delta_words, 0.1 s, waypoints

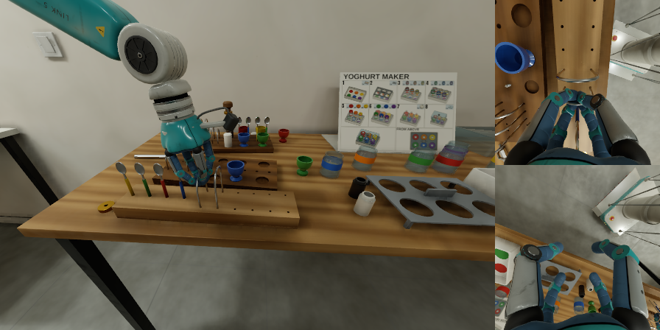R 400 93 73, 0 100 1, -92 -1 39, 59, tips 0 -36 123, 36 0 123, 0 36 123, -36 0 123. L -96 198 287, 16 99 -1, 64 -11 -76, 0, tips 0 4 124, 7 0 124, 0 -5 124, -6 0 123. Base. Head 24 30. Camera 285, 0 50 86, 100 0 0

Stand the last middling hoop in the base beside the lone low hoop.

R left 1 open 1t500500500i500500500m500500500r500500500 L up 1 tipleft 1t500473479i466500469m500536467r534500470 B501500500 E500500
